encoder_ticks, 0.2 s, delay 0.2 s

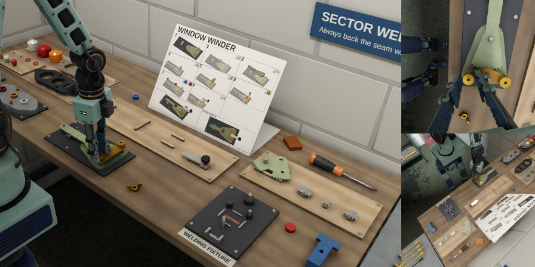R joints -37 27 -24 134 27 24 60, 358 88 62, -1 0 -100, 94 35 0, 31. Torso joints 428. Base. Camera -213 -705 798, 65 50 -58, 63 -77 4
1631,2351,1775,3571,2351,2322,2726,31,428,0,0,2048

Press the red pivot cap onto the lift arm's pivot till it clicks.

1681,2295,1719,3554,2286,2393,2670,42,428,0,0,2048
